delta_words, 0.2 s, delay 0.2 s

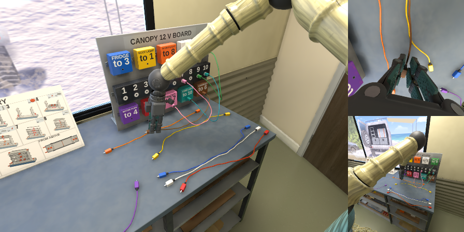R -101 504 671, -16 99 -4, 31 1 -95, 14. Camera 1439, -1 55 84, 100 3 0

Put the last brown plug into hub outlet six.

R right 23 up 92 away 25 cw 26 close 14
